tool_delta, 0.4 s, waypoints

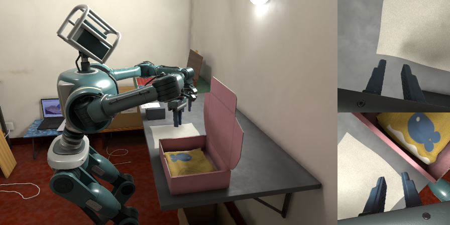R 43 533 1093, 2 99 -15, -43 -13 -89, 27. L 99 565 1340, 0 100 -1, -98 0 -20, 27. Base. Camera 666, 0 40 92, 100 0 0

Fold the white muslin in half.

R532454518491512552500 L498482519500500500500
